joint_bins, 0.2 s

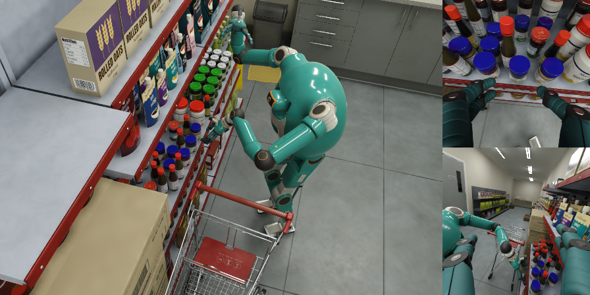R joints 42 52 43 123 -57 85 -103, 300 -242 1329, 31 95 -7, 94 -29 20, 126, tips 0 -75 146, 12 74 147, -12 74 147. L joints 69 32 -68 109 -148 74 -26, 492 -48 901, 58 -31 -75, -46 -89 1, 68, tips 0 43 145, 12 -42 146, -12 -41 147. Torso joints 484. Base. Camera 832 1385 2412, -19 -65 -74, -97 25 3

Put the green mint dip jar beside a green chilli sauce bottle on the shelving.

128 128 128 128 128 128 128 255 128 128 128 128 128 128 128 128 128 119 153 130 170 119 128 131 138 128 128 128 128 128 128 128 128 128 128 128 128 128
